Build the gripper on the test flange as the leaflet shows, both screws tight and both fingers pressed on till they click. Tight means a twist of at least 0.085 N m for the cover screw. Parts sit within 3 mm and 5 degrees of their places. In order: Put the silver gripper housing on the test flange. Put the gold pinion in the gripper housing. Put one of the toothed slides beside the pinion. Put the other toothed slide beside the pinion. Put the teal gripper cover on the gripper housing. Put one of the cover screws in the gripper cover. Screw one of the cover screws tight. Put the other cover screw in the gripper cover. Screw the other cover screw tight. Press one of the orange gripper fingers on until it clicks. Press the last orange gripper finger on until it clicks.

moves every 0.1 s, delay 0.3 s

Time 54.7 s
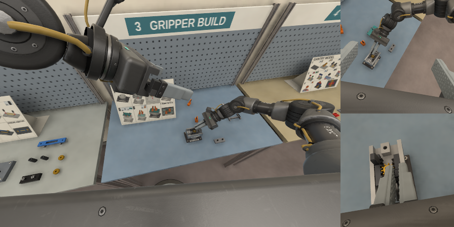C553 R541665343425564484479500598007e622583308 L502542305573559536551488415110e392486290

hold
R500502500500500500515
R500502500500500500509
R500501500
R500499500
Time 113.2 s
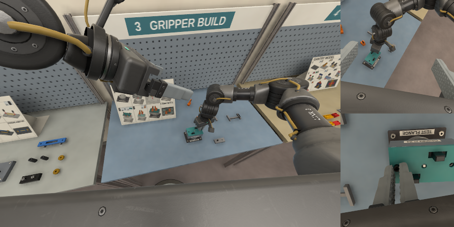C553 R549665340500600500412500452008e602572325 L502542305573559536551488415110e392486289

R500500500500519500500
R500500500500538500500
R500500499500550500500
R500500499500548500500
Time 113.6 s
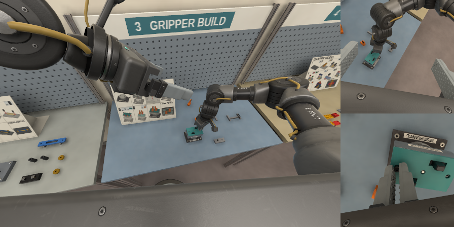C553 R550665340500600500417500444008e602571325 L502542305573559536551488415110e392486290

R499500498500532500500
R499500499
hold
hold
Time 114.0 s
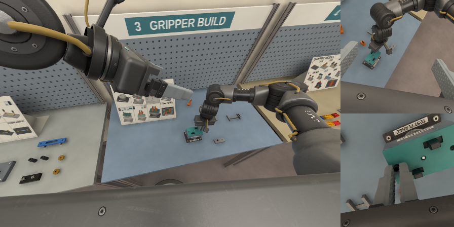C553 R550665340501600500400501503008e602574324 L502542305573559536551488415110e392486289

R499500499500500500514
R499500499500500500506
hold
hold
R500500499500491500500e500496501
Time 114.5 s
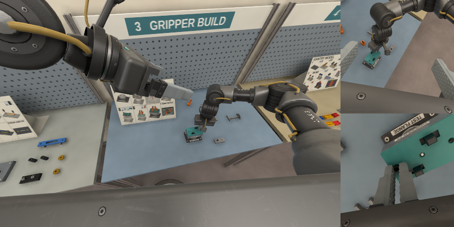C553 R550665341501600500400501509008e603575324 L502542305573559536551488415110e392486289

R500500499500473500500
R500500500500456500500
R500500500499448500500
R500499500499446500500e497490504
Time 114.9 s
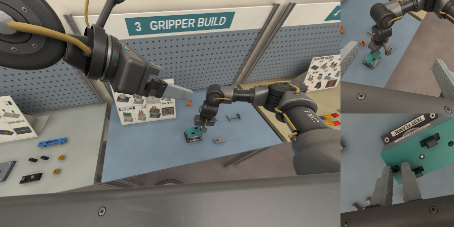C553 R550666340501600500400501501014e603575324 L502542305573559536551488415110e392486290

R500500500500447500500
R500500500500446500500
R500500499500447500500e498491503
R500499499500446500500
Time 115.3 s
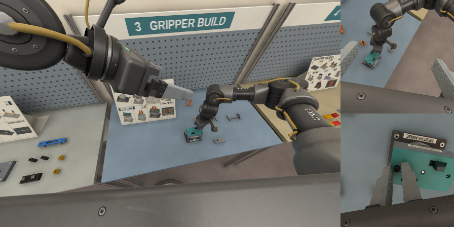C553 R549666340500600500423500436014e602572325 L502542305573559536551488415110e392486290

R500499500500446500500
R500500500500446500500
R500500500500447500500e495489504
R500500499500454500500
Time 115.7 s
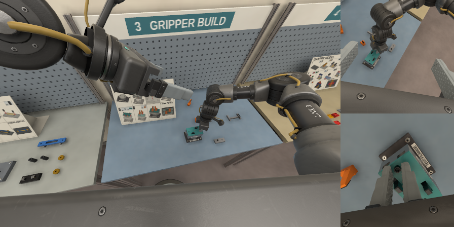C553 R549665340500600500485500401014e601568326 L502542305573559536551488415110e392486290

R500500499500472500500
R500500500
hold
hold
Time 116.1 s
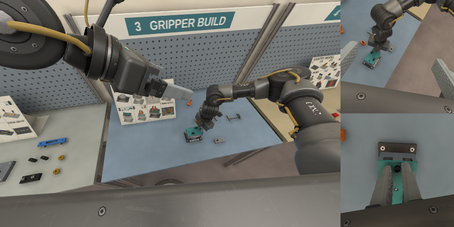C553 R550665340500600500550500413014e600564328 L502542305573559536551488415110e392486289

R500500500500500500486
hold
hold
hold
R500500500500502500500
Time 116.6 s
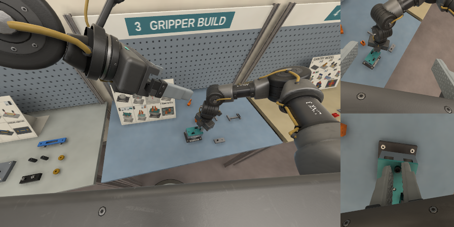C553 R549665340500600500553500415014e599564328 L502542305573559536551488415110e392486290

R500500500500517500500
R500500500500536500500
R500500500500550500500
R500500500500553500500
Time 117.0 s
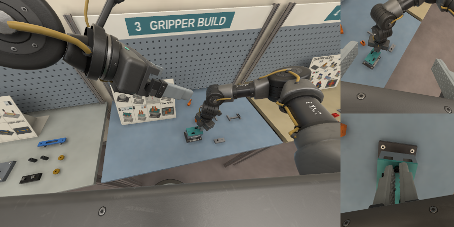C553 R550665340500600500552500415008e599564328 L502542305573559536551488415110e392486290

R500500500500553500500e502506498
R500500500500488500500
hold
hold
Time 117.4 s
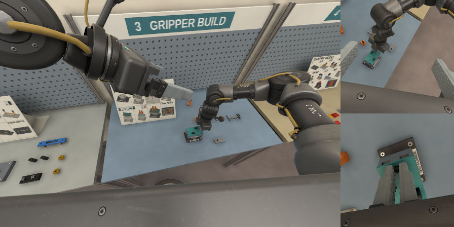C553 R550665340500600500497500400008e601567326 L502542305573559536551488415110e392486290

hold
hold
R500500500500523500500
R500500500500546500500
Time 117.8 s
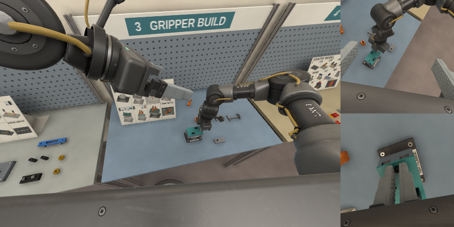C553 R550666340500600500508500400008e601566327 L502542305573559536551488415110e392486290

R500500500500559500500
R500500500501555500500
R500500500500537500500
hold
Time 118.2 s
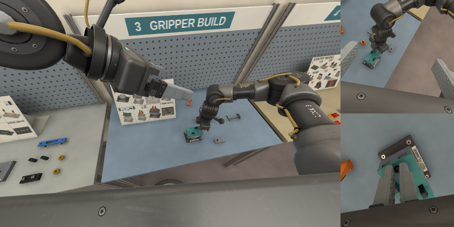C553 R550666340500600500479500402008e601568326 L502542305573559536551488415110e392486290

R500500500500503500500
R500500499
hold
hold
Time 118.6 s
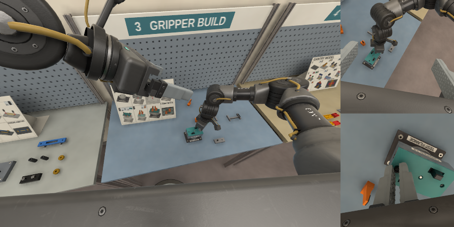C553 R550666340500600500432500427008e602571325 L502542305573559536551488415110e392486290

R500500499500499500514
R500500499500500500508
hold
hold
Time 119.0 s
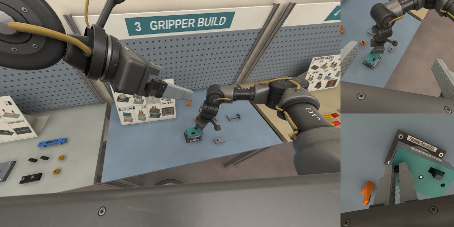C553 R550666340500600500432501427008e602571325 L502542305573559536551488415110e392486289

hold
hold
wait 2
R500496500500500500508
R500491500
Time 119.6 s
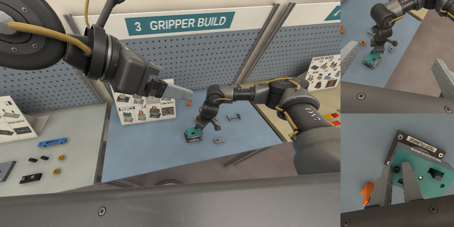C553 R550666340500600500432501427016e602571325 L502542305573559536551488415110e392486290

R500485500e500487503
R500483500500498500500e500481504
R501485499500488500500e501477504
R503489498500477500500e500481503
R507494497499466500500
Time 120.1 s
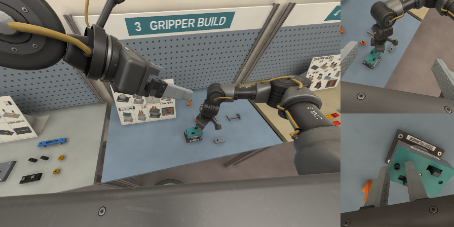C553 R550662340500600500432501427024e603569325 L502542305573559536551488415110e392486290

R511498496499460500500
R514502495500457500500
R515504494500456500500
R516506494500456500500
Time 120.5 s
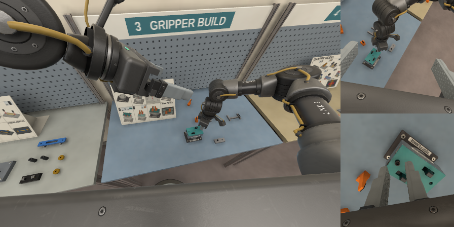C553 R551658340500600500455501411024e603561326 L502542305573559536551488415110e392486290

R517508494500455500500
R517509494500455500500
R518510493500455500500
R519511493500456500500
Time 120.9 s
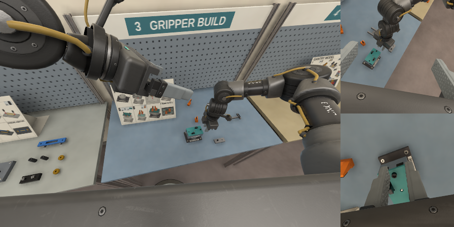C553 R557659337500600500513500401024e608561324 L502542305573559536551488415110e392486289

R520512492500456500500
R520513492500456500500
R521513492500456500500e513501491
R522514492500455500500e514498491
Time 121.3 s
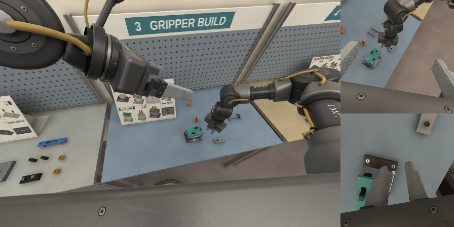C553 R564663335500600500568500426024e614561321 L502542305573559536551488415110e392486289

R522514492500457500500
R521513492500461500500
R518511493500468500500
R513508495500478500500e509505492
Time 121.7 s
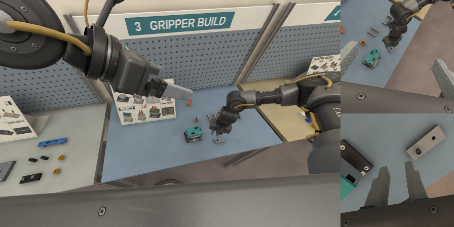C553 R572668332500600500598500478024e619562317 L502542305573559536551488415110e392486290

R509505496500486500500
R504503498500493500500
hold
hold
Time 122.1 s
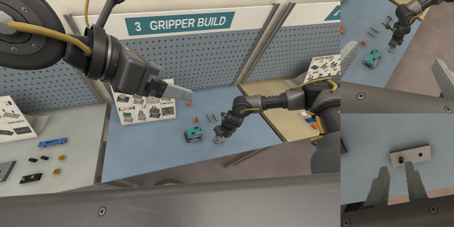C553 R579673329500600500597500523024e623563314 L502542305573559536551488415110e392486290

hold
R500507500
R500514500
R500518500
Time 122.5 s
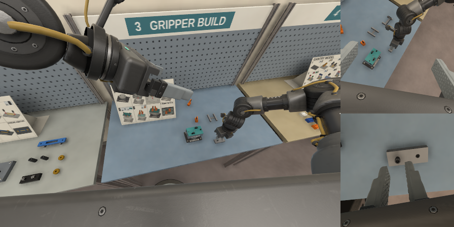C553 R580674328500600500596500529024e624564313 L502542305573559536551488415110e392486290

R500516500
R500513500
R500510499
R500505500
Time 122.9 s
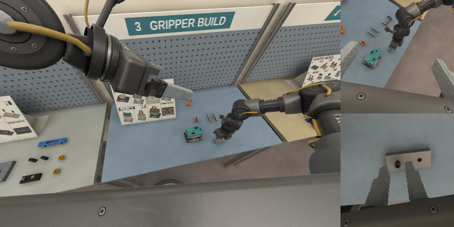C553 R580679328500600500596500529024e623567313 L502542305573559536551488415110e392486290

hold
R500500500
hold
hold
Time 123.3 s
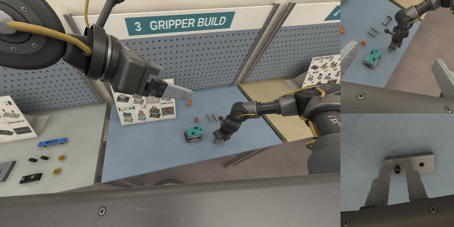C553 R580682328500600500596500529024e622570313 L502542305573559536551488415110e392486290

R500500500500500500476
hold
hold
hold
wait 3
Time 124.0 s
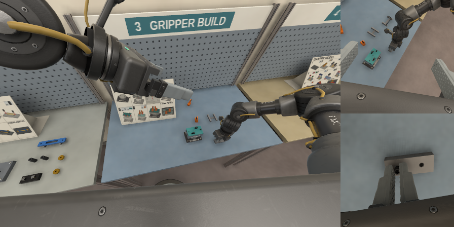C553 R580683328500600500596500529008e622570313 L502542305573559536551488415110e392486290

hold
R500493500
R500486500
R500478500
R500474500500499500500
R498473500500493500500
R495475500500487500500
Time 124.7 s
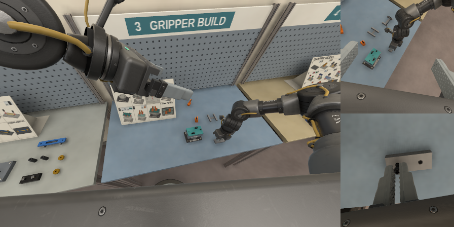C553 R580679328500600500596500529008e623568313 L502542305573559536551488415110e392486289

R490478501499482500500
R486481502499480500500e491483510
R484483503500479500500
R483485503500480500500
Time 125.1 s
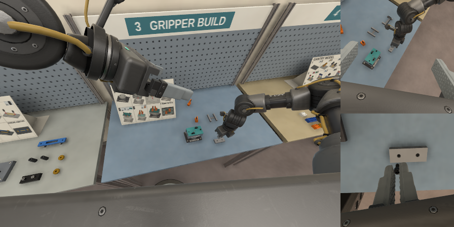C553 R579669329500600500592500539008e625562313 L502542305573559536551488415110e392486290

R481487503500480500500
R481489503500480500500
R480490503500479500500
R479491503500479500500
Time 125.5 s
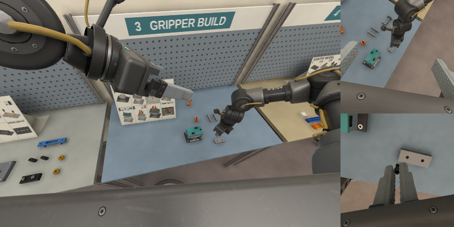C553 R573662330500600500577500564008e621556316 L502542305573559536551488415110e392486290

R479492503500479500500
R479492503500480500500
R479492503500479500500
R479493503500479500500
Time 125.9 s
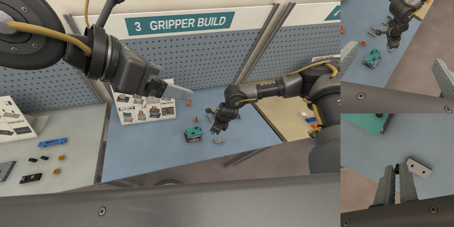C553 R565658331500600500556500583008e614553321 L502542305573559536551488415110e392486290

R479495503500479500500
R478495503500480500500e477494511
R478496503500480500500e477493510
R478496504500479500500
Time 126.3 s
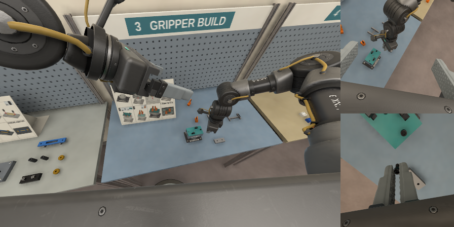C553 R557656332500600500530500595008e607551325 L502542305573559536551488415110e392486290

R479497503500479500500
R479497503500479500500
R480498502500480500500
R480498503500480500500
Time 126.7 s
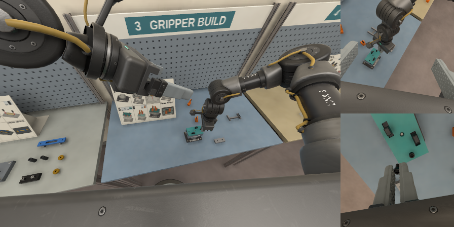C553 R548654334500600500502500600008e598549329 L502542305573559536551488415110e392486289

R481499503500480500500
R481500503500479500500
R482501502500480500500
R483502502500479500500
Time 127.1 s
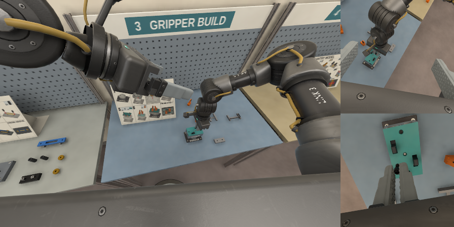C553 R540653335500600500474500596008e590548332 L502542305573559536551488415110e392486289

R485504502500480501500
R488505502500481501500
R492506500500484500500e488501502
R496506500500488500500e490501501
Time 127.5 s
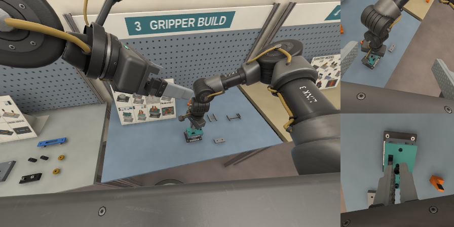C553 R533653336500600500447500585008e583548334 L502542305573559536551488415110e392486289

R498508500
R499510500500498500500
R500509500
R501508500
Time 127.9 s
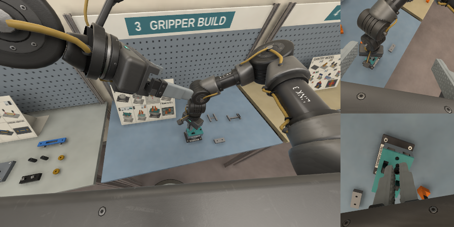C553 R530656336500600500431500573008e578548335 L502542305573559536551488415110e392485289

R501504500
hold
R500500500
hold
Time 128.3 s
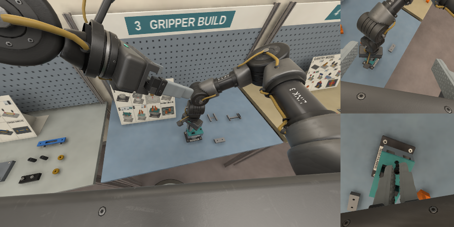C553 R530659336500600500431500572008e577550335 L502541305573559536551488415110e392485289

hold
R500501500
R500502499
R500504499500499500500
R500505499
R500505500
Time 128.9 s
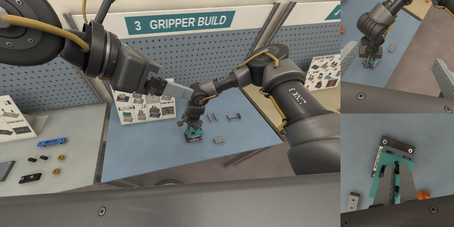C553 R530659336500600500431500572008e577551335 L502541305573559536551488415110e392485289

R500505500
R500505500
R500505500
R500505500e503510499
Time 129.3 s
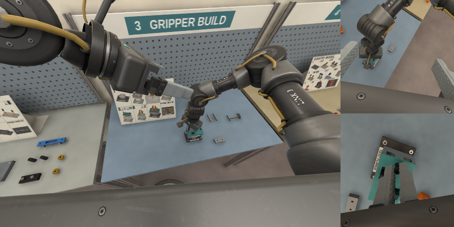C553 R530661336500600500430500572008e577552335 L502541305573559536551488415110e392485289

R500506500e507514498
R500505500
hold
R500500500 L500500500
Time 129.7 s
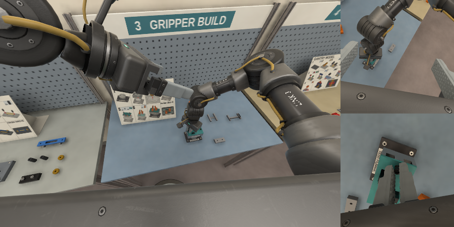C553 R530664336500600500430500572008e577555335 L502542305573559536551488415110e392486289

hold
hold
hold
hold
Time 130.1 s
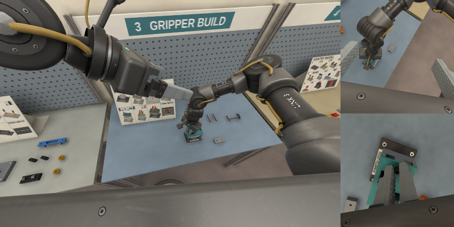C553 R530665336500600500430500572008e578558334 L502542305573559536551488415110e392486290

hold
R500500500500504500500
R500500500500522500500
R500500500500542500500
R500500500500553500500
R500500500500555500500
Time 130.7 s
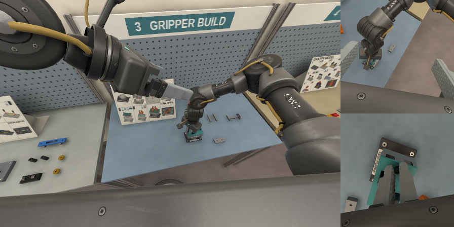C553 R530665336500600500432500573008e578558334 L502542305573559536551488415110e392486290

R500500500501557500500
R500500500501557500500
R500500499501557500500e504508498
R500500499500556500500
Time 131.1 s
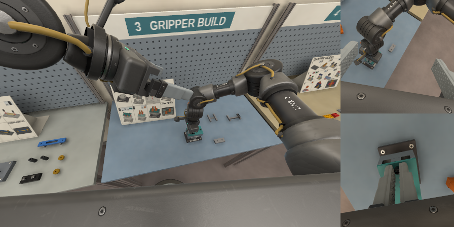C553 R530665336500600500489500599008e581562333 L502542305573559536551488415110e392486290

R500500499500556500500
R500500499500556500500
R500500499500557500500
R500500499500557500500
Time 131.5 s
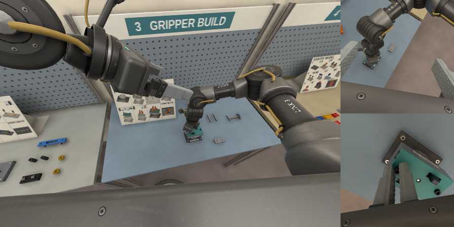C553 R530665336500600501562499579008e582566332 L502542305573559536551488415110e392486289

R500500499500556500500e500500500
R500500499500556500500
R499500499500557500500e500500500
R499500499500557500500e499497501
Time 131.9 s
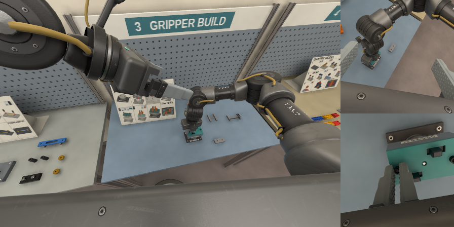C553 R530665336501600500599499513008e584571331 L502542305573559536551488415110e392486289

R499500499500557500500
R499500499500556500500e499501500
R499500499500556500500e500499500
R499500499500556500500
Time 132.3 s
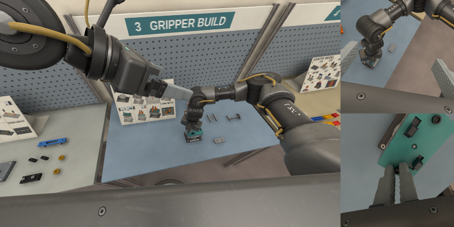C553 R530665336501600500580500440008e584570331 L502542305573559536551488415110e392486290

R499500499500557500500e501503499
R499500500500557500500e501500500
R499500500500556500500e501500500
R499500500501556500500e499497501
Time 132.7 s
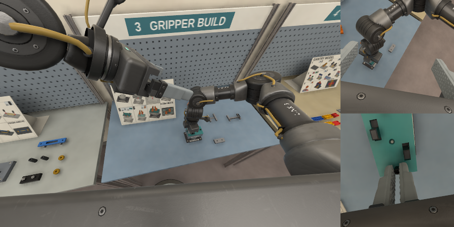C553 R530666336501600500516500401008e584571331 L502542305573559536551488415110e392486290

R499500500501557500500e499497501
R499501500501557500500
R499501500500556501500
R499500500500553501500e505509497
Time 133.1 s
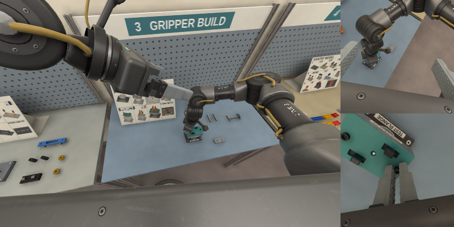C553 R530665336501600500442500419008e584571331 L502542305573559536551488415110e392486290

R499500500500536501500
hold
hold
hold
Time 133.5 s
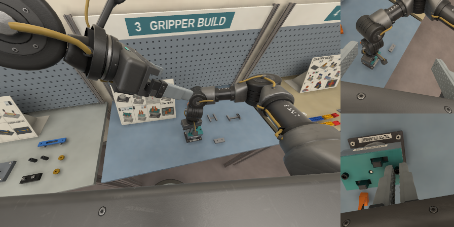C553 R530665336500600500402500481008e585573331 L502542305573559536551488415110e392486290

R500500500500500500515
R500500500500500500506
hold
hold
R500500500500488500500
